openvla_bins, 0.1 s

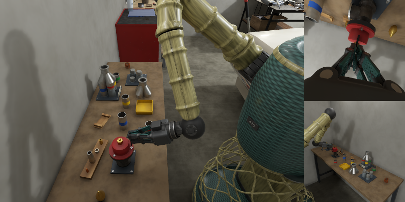R -70 141 690, -92 22 34, -12 65 -75, 5. Camera 735, 0 -76 -64

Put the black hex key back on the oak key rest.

123 117 129 134 129 117 0
